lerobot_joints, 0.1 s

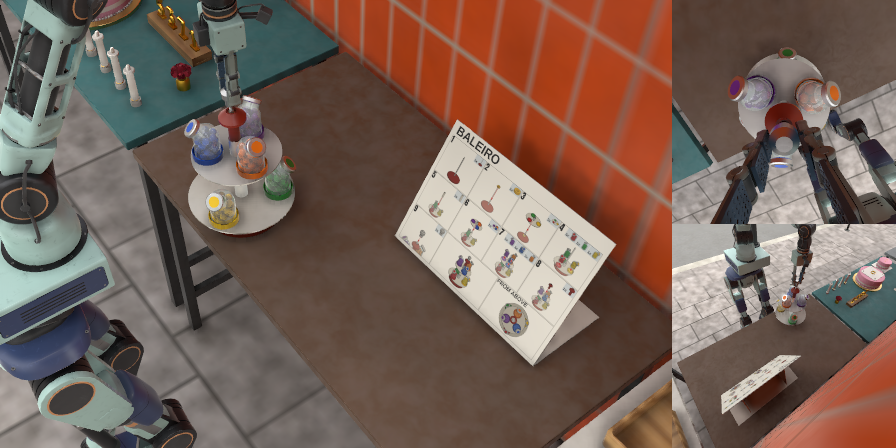R joints 18 21 37 103 -14 61 35, 477 99 349, 0 0 -100, -19 -98 0, 32. Torso joints 407. Base. Camera -138 -1107 1463, 39 53 -75, 81 -59 0
{"j1.pos": 18.1, "j2.pos": 20.5, "j3.pos": 37.3, "j4.pos": 103.2, "j5.pos": -13.8, "j6.pos": 60.9, "j7.pos": 35.3, "grip.pos": 23, "t1.pos": 407.3, "forward.pos": 0.0, "left.pos": 0.0, "turn_left.pos": 0.0}

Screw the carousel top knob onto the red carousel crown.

{"j1.pos": 17.8, "j2.pos": 21.1, "j3.pos": 37.0, "j4.pos": 103.9, "j5.pos": -14.3, "j6.pos": 59.8, "j7.pos": 35.7, "grip.pos": 16, "t1.pos": 407.4, "forward.pos": 0.2, "left.pos": 0.1, "turn_left.pos": 0.0}
